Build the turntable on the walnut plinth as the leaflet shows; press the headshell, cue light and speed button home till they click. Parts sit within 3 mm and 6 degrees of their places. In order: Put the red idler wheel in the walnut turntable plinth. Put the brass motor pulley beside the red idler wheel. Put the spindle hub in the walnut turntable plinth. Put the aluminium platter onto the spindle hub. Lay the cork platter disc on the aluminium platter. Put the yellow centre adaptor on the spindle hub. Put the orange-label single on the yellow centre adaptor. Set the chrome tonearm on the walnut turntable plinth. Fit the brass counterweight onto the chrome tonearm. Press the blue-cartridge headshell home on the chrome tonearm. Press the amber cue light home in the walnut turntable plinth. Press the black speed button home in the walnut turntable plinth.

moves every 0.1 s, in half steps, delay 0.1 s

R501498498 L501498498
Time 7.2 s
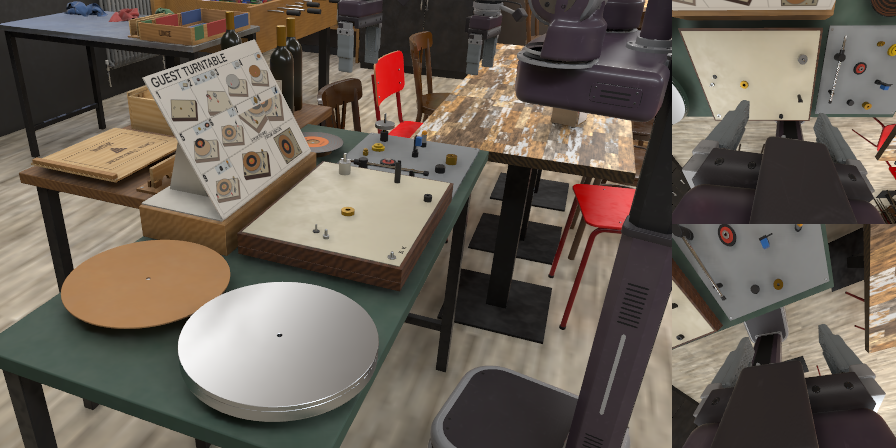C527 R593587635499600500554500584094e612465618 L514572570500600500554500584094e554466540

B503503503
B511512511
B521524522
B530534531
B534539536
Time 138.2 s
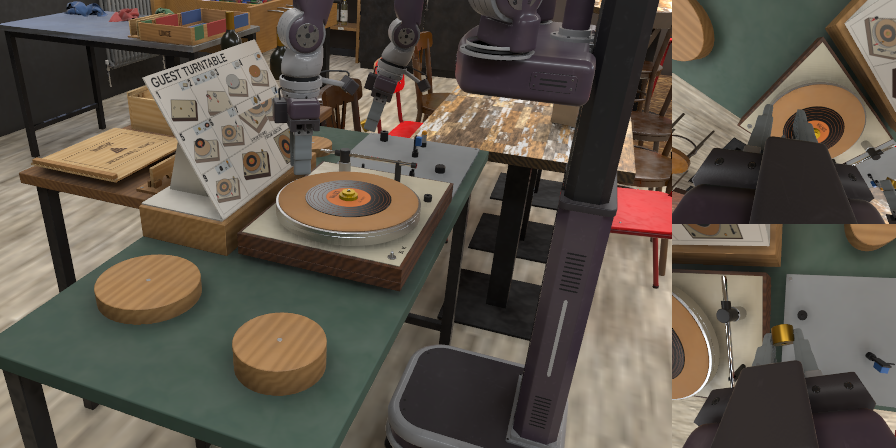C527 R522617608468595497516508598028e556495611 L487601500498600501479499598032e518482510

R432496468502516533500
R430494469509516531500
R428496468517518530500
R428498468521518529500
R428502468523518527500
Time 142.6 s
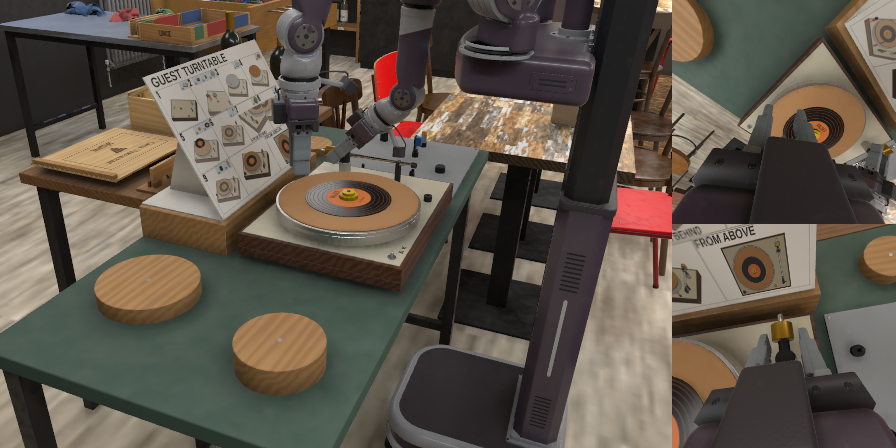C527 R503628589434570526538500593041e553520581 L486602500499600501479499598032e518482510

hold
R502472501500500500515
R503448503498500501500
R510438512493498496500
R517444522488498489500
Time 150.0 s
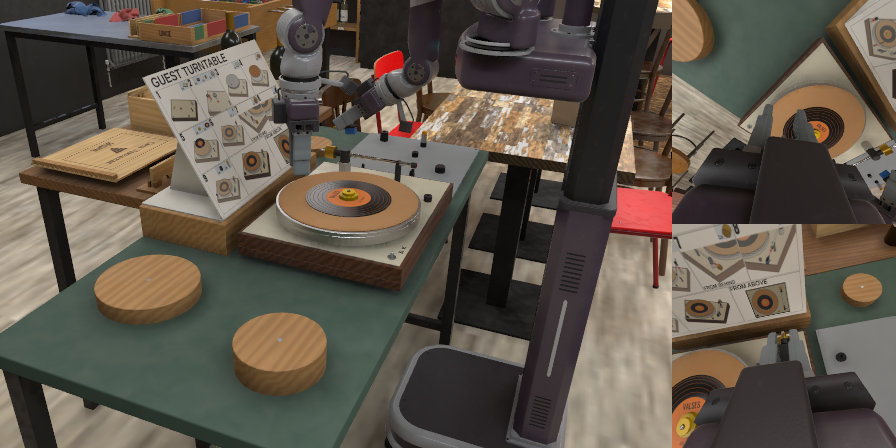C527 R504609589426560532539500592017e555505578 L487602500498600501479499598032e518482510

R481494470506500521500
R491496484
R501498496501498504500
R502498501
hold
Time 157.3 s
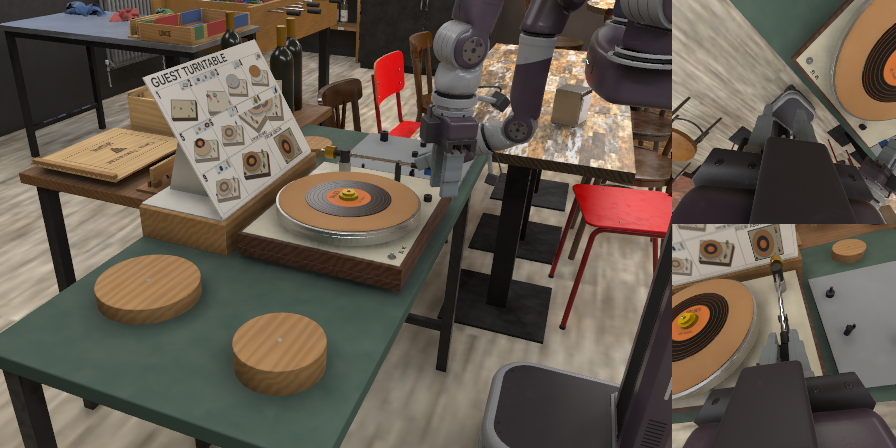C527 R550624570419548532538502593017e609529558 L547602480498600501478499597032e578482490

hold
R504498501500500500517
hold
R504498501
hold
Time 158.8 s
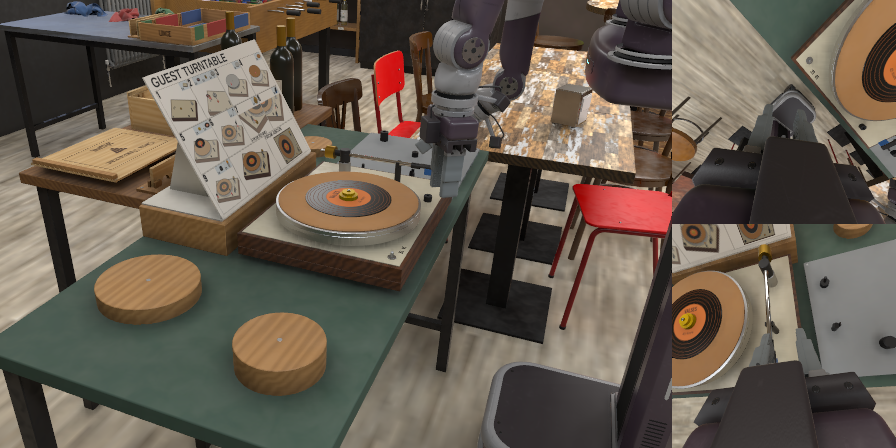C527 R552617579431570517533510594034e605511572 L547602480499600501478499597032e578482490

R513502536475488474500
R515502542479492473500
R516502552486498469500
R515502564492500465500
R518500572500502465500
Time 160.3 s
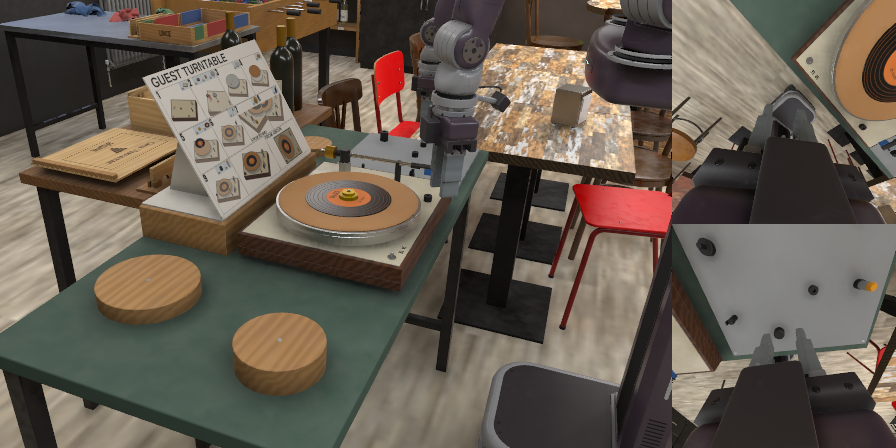C527 R563623635499600499531501595034e600508621 L547602480498600501478499597032e578482490

R512530601501484502500
R511528599502486501500
R509528593502486501500
R508524581502488501500
R508520567502490501500
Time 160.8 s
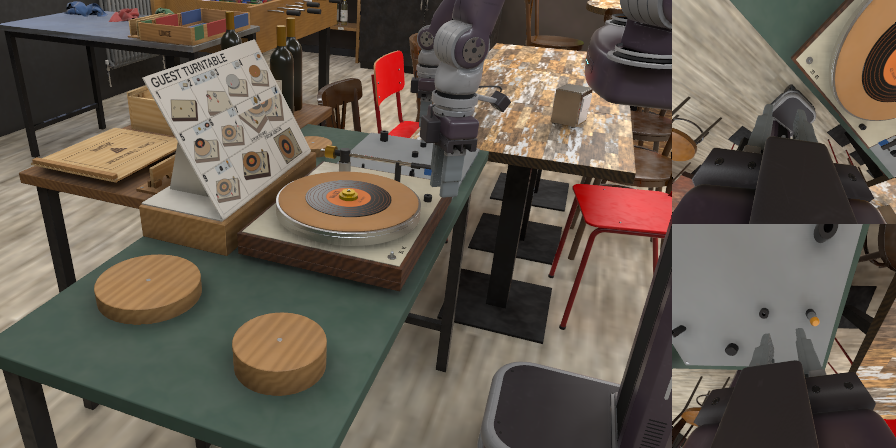C527 R566632664499600499516501599034e605522640 L547602480498600501478499597032e578482490

R506516548501492502500
R504512532
R503506516502498501500
R501500504
hold
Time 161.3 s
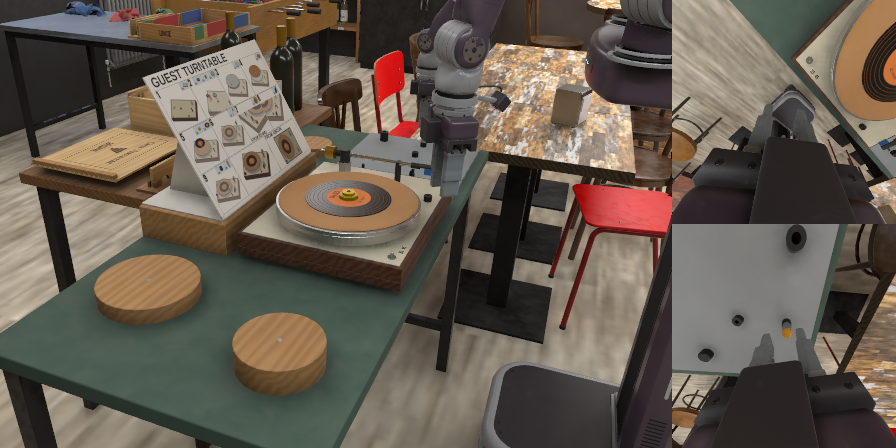C527 R566634671499600499512501599034e606528643 L547601480498600500478499597032e578482490

hold
hold
R501520504
R501540504
R501548504502500499500
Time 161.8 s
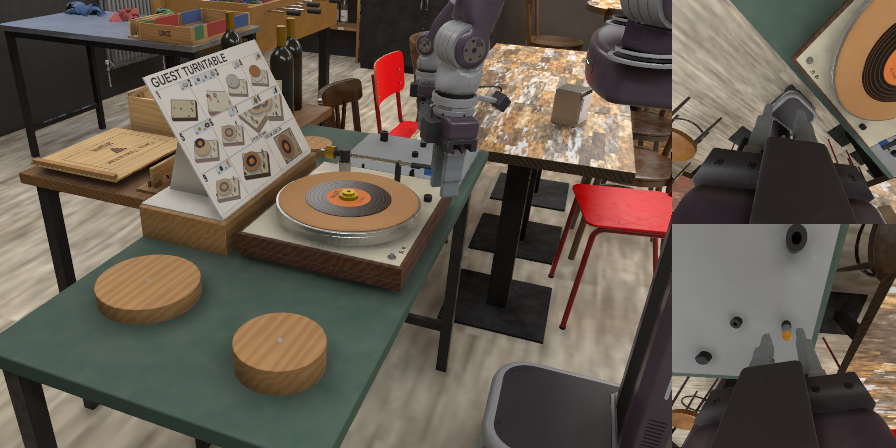C527 R566638672499600499512501599034e606530643 L547602480498600501478499597032e578482490

R501542502
R502524499
hold
hold
hold
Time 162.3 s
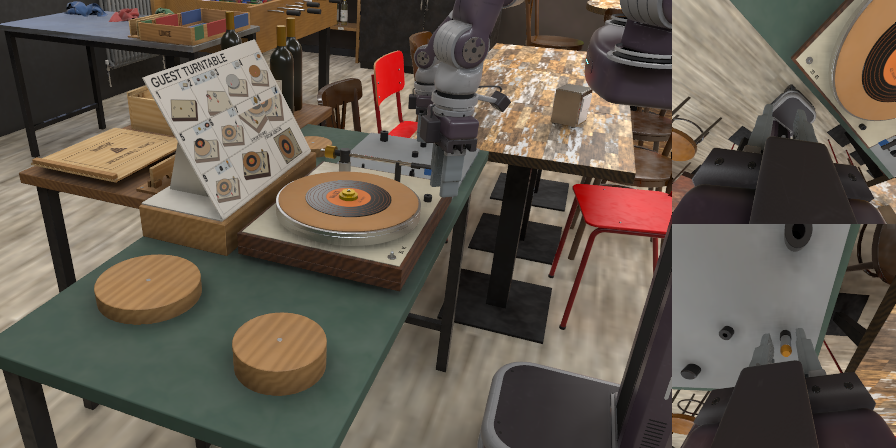C527 R566645672499600500512500599034e607539643 L547602480498600501478499597032e578482490

hold
R502498499500500500466
hold
hold
hold
hold
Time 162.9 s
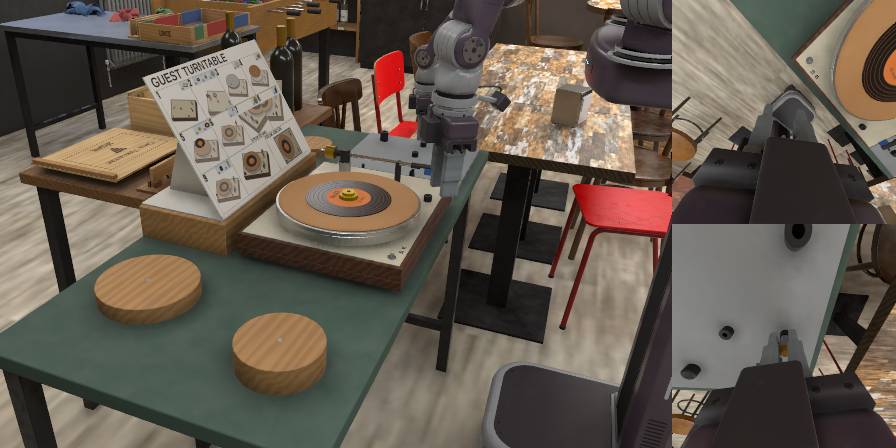C527 R566645672499600501512500599014e607539643 L547602480498600500478499597032e578482490

hold
R502472493
R501448483
R497438449
R492442417
R489450401
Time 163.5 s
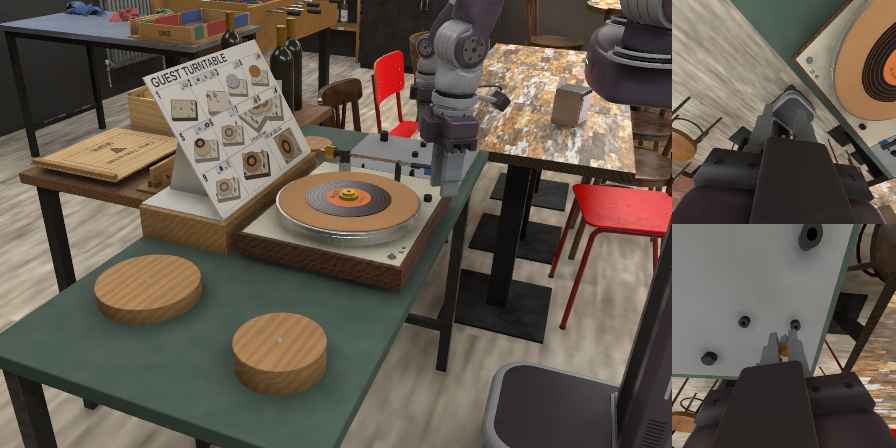C527 R565635665499600501512499599014e605528641 L547601480498600500478499597032e578482490

R490456397
R490456397
R490456398
R490458397
R490458397
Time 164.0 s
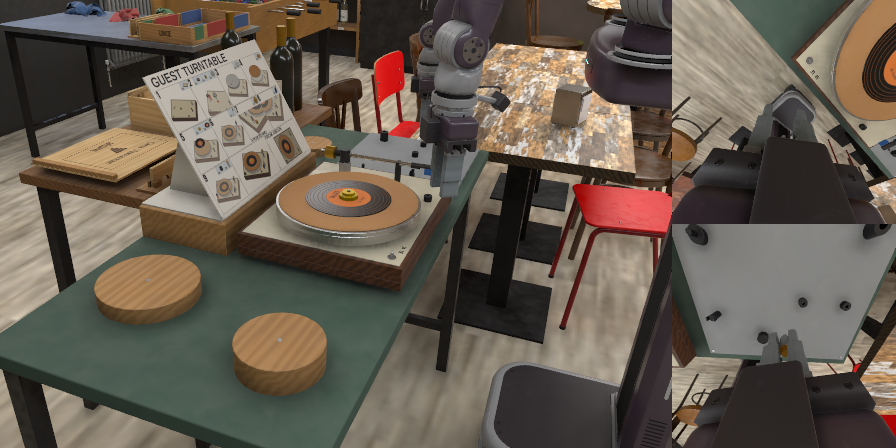C527 R562622634499600501512499599014e600508621 L547602480499600500478499597032e578482490

R492462396
R491466394e489464435 Le500500500
R488474391
R488482391
R490490390
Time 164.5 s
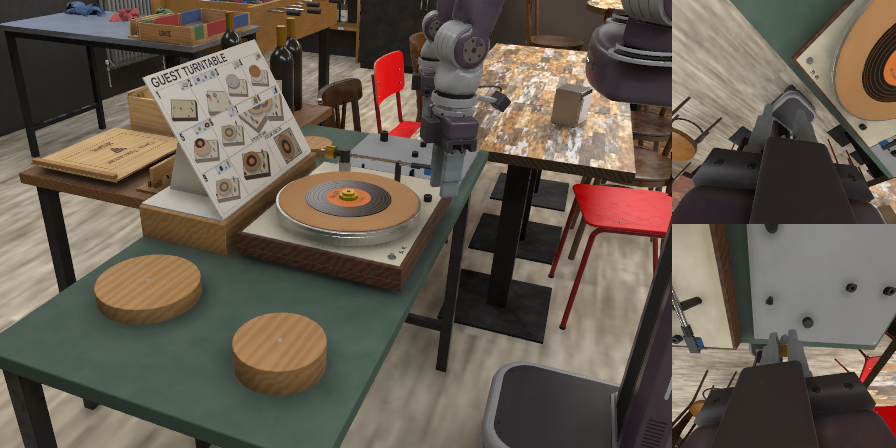C527 R559615605499600501512499599014e598500602 L547602480499600501478499597032e578482490

R489494388
R489498388
R489498388
R487498389
R487500389
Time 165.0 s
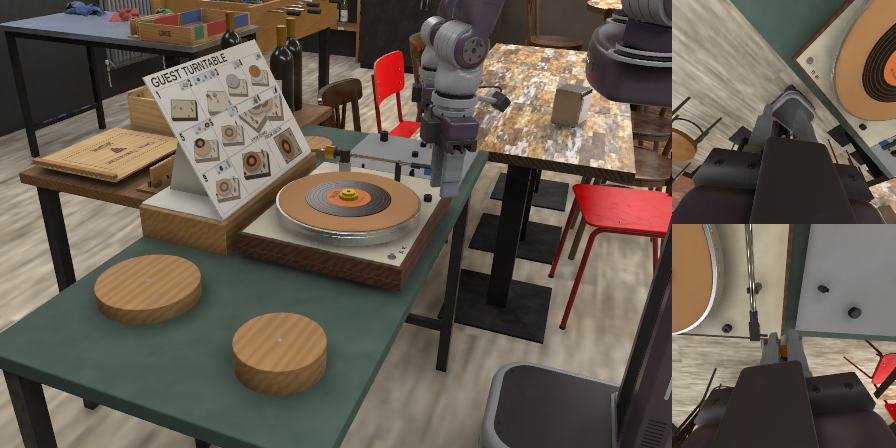C527 R556614578499600501512499599014e597501587 L547602480498600501478499597032e578482490

R491510394
R491522402
R493536423
R495546443
R496542468497500503500
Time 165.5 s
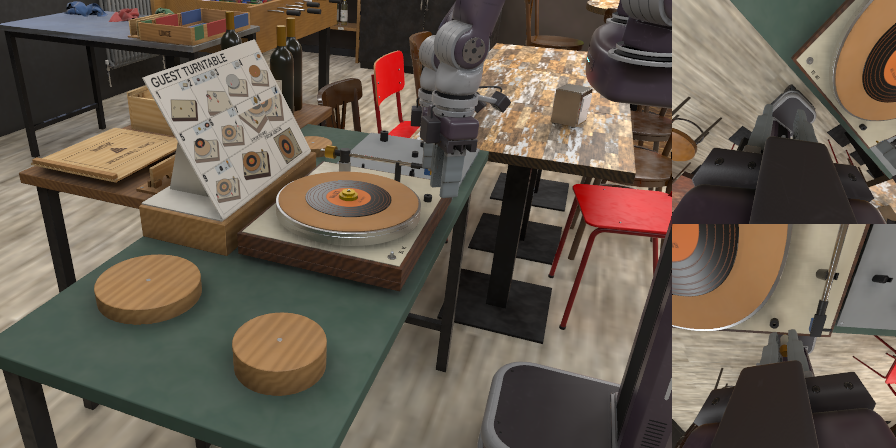C527 R553621553500600500512500599014e597511571 L547602480498600501478499597032e578482490

R499532484
R500516494
hold
hold
hold
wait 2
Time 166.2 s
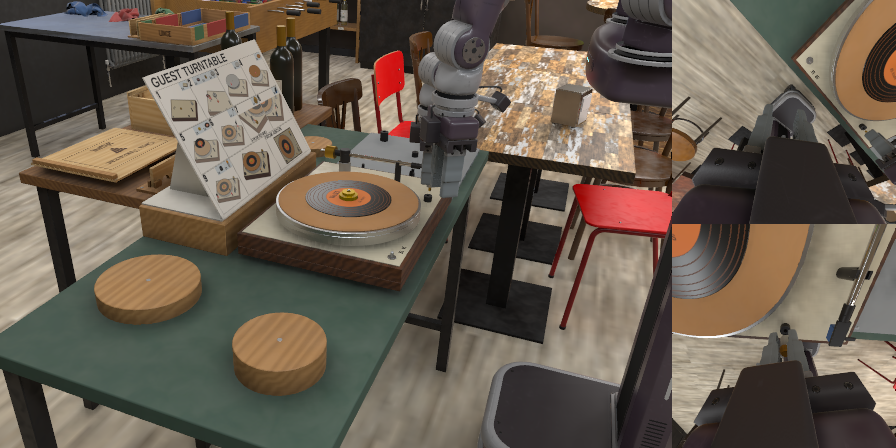C527 R552627549499600499512501599014e597519568 L547602480498600501478499597032e578482490

R501506502
R501514502
R501516504
R501514502
R502508501
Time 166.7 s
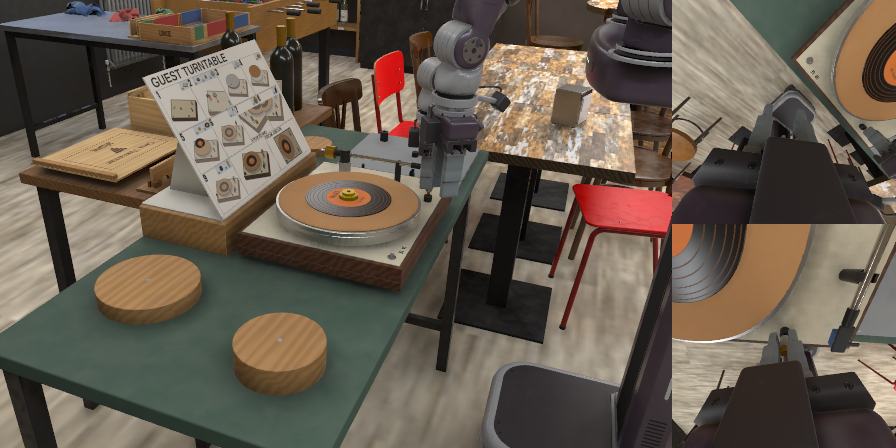C527 R552630549499600499512501599014e597522568 L547602480498600501478499597032e578482490

hold
hold
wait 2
R502508501
R502514501
R504516501
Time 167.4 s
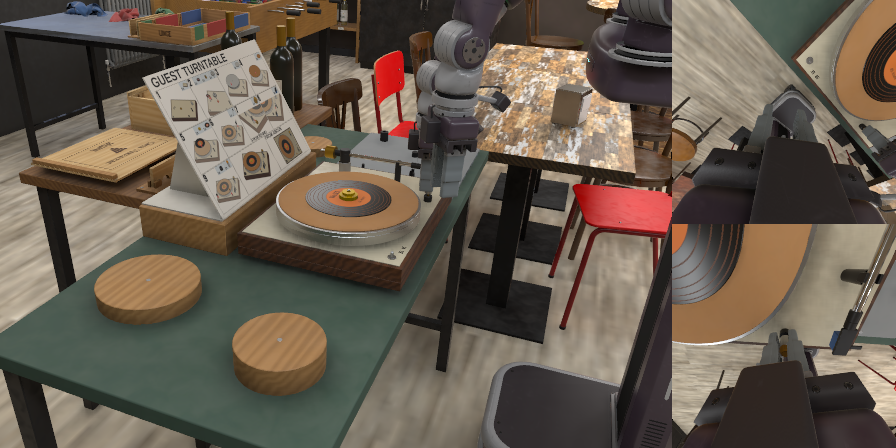C527 R552631549499600499512501599014e597523568 L547602480498600501478499597032e578482490

R504518501
R502516501
hold
hold
R504502501
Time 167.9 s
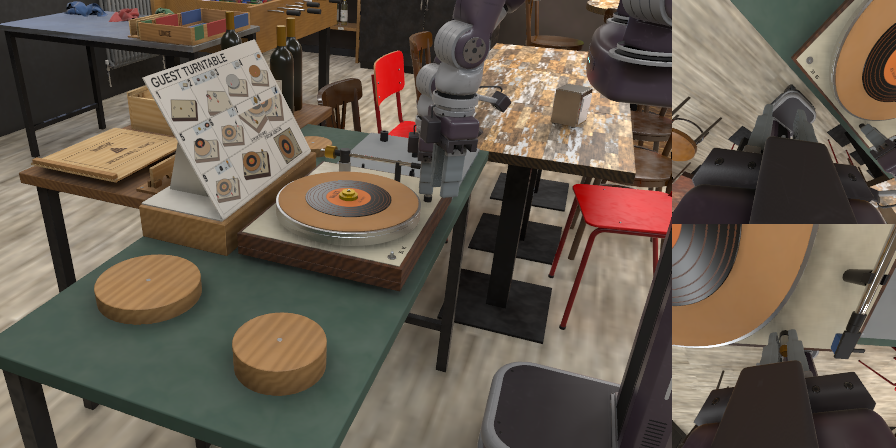C527 R552632549499600499512501599014e596525568 L547602480498600501478499597032e578482490

R504494501
hold
R504492501
hold
hold
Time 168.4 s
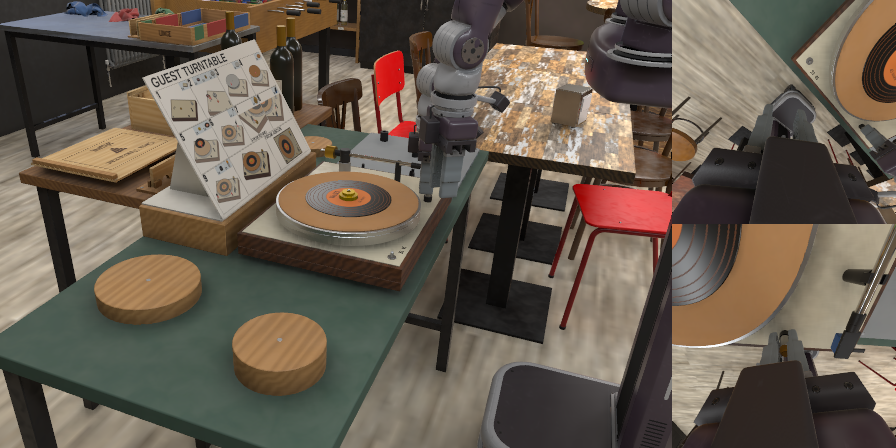C527 R552632549498600499512501599014e597524568 L547602480499600501478499597032e579482490

hold
hold
R502494501500500500513
hold
R504496501
hold
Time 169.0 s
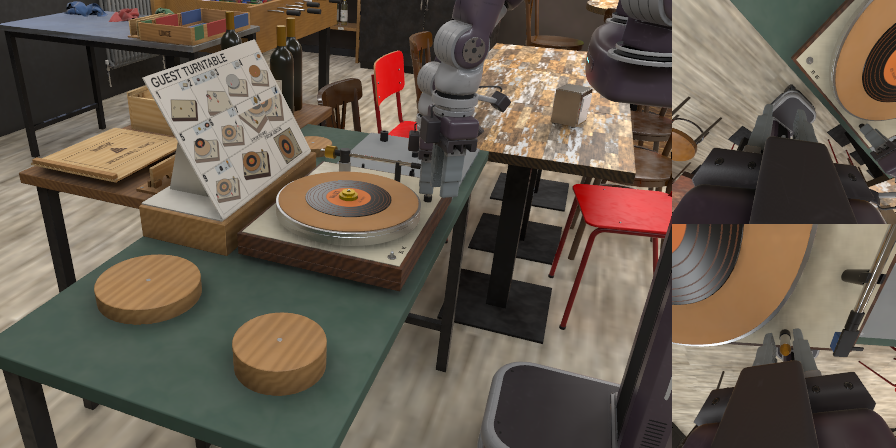C527 R552631549498600499512501599027e597523568 L547601480498600501478499597032e579482490

hold
hold
hold
hold
R502474501500500500517
R504450505
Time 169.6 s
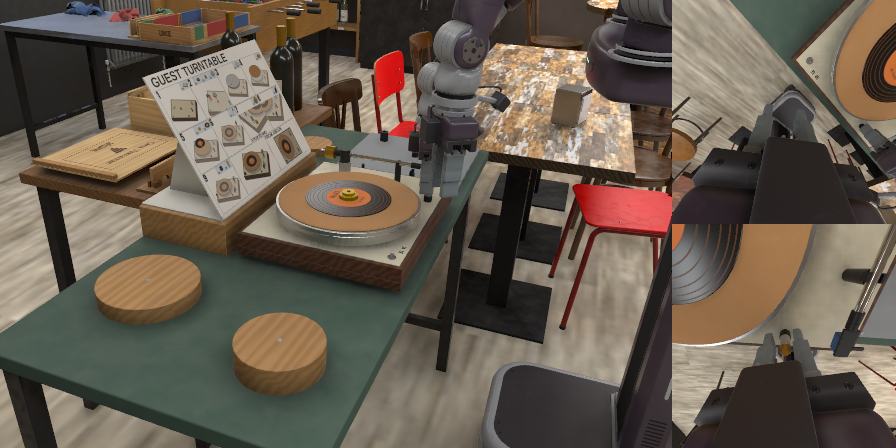C527 R552631549498600499512501599027e597524568 L547602480498600501478499597032e578482490

R507440523500506500500
R514444548499514498500
R523462575499522498500
R528486594500528500500
R530498600502532499500
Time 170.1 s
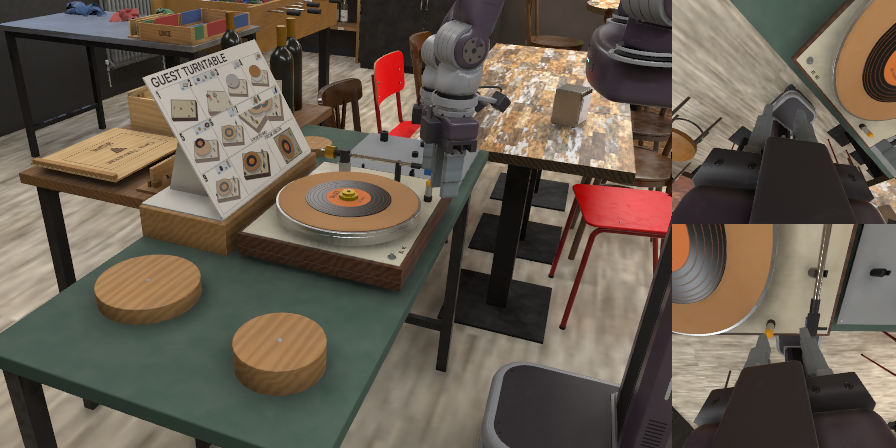C527 R555619561498600499524502597044e598507577 L547602480499600501478499597032e578482490

R531500601502532499500
R532506599500530500500
R532514599499530498500
R529526598501530498500
R529534596502528499500
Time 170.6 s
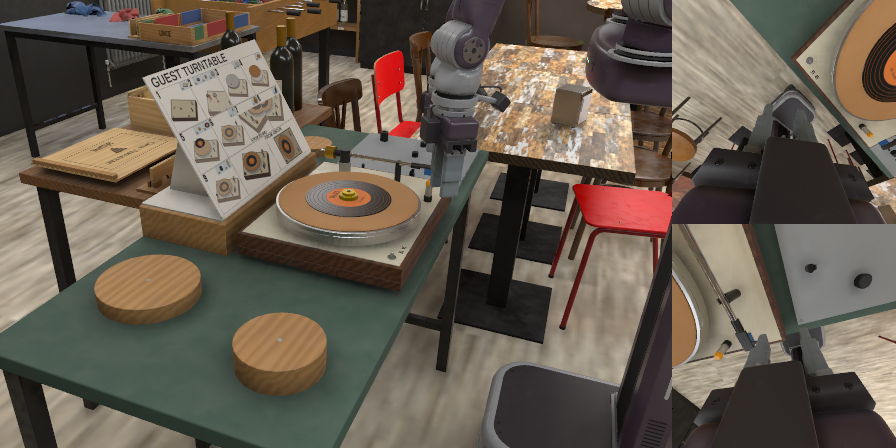C527 R562621586498600499548502587044e597503590 L547602480498600501478499597032e578482490

R528542592502526499500
R527548588502528499500
R525550584502526501500
R524548580502524501500
R521542571500520500500
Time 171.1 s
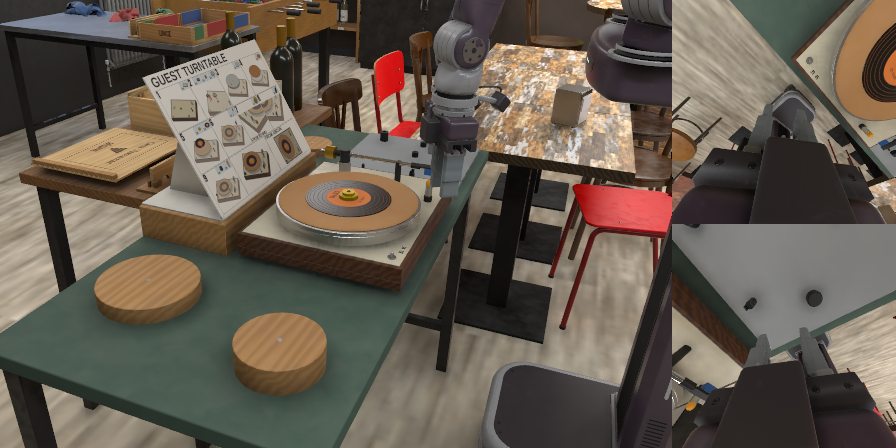C527 R568632610499600500569501572044e597512607 L547602480498600501478499597032e578482490

R517534557500518500500
R513526542502514501500
R509518529502508501500
R506508513
hold
